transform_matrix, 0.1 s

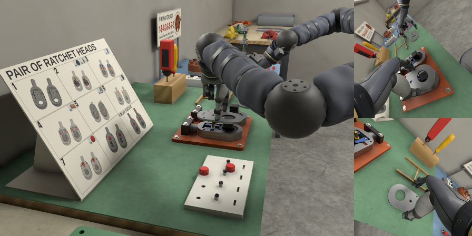R 459 -287 39, 1 0 -100, 100 -1 1, 84, tips 15 -2 124, 24 96 126, 6 97 125, -10 40 66, -22 39 60. L 514 58 82, 0 -1 -100, -5 100 -1, 58, tips 13 -14 125, 24 -85 126, 7 -88 126, -10 -42 56, -22 -42 51. Base. Camera 366 967 422, 27 -89 -37, -96 -29 0
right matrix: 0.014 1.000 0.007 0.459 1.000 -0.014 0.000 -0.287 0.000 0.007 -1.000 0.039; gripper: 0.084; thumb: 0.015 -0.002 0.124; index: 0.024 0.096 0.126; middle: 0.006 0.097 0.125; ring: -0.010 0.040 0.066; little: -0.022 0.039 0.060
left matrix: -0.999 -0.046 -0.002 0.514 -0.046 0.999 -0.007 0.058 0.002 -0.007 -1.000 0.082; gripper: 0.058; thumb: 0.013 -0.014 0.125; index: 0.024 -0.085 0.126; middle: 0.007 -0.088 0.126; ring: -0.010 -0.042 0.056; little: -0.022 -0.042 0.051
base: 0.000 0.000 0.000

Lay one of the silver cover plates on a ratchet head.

right ring: -0.010 0.041 0.066; little: -0.021 0.039 0.060
left matrix: -0.999 -0.045 -0.001 0.513 -0.045 0.999 -0.007 0.058 0.002 -0.007 -1.000 0.070; gripper: 0.043; thumb: 0.017 -0.047 0.117; index: 0.022 -0.070 0.125; middle: 0.006 -0.070 0.122; ring: -0.010 -0.043 0.056
